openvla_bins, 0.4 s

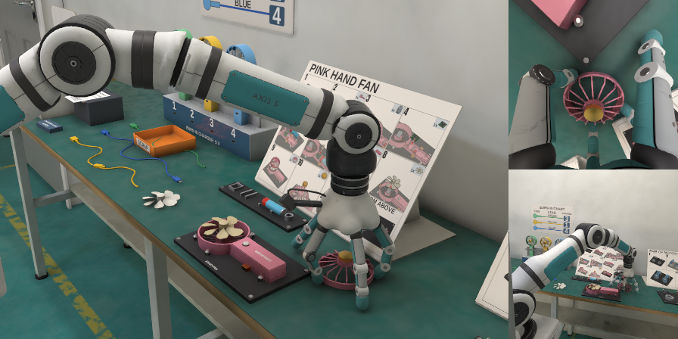R 151 166 943, 1 92 40, 89 -19 41, 90, tips 0 -50 146, 100 -32 140, 31 44 146, -32 44 147, -89 -29 145. Base. Camera 545, 0 -92 -40

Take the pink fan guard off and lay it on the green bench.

128 128 128 128 128 128 150 128 120 129 128 128 128 133 135 129 122 135 129 128 128 128 128 128 128
